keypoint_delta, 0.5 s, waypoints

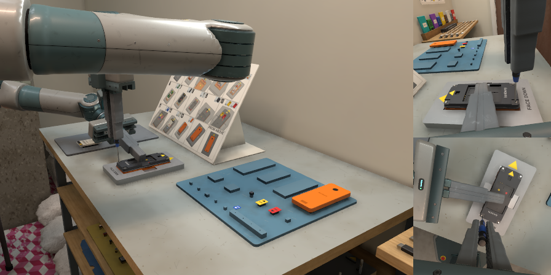R -230 293 873, 1 100 0, 74 -1 -67, 13. L -175 363 892, 65 33 -68, -73 0 -69, 0. Base. Camera 402, 0 33 94, 100 0 0

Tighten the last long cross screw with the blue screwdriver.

R499503500516500498483500505 L500500500501501501501501501 B500500500
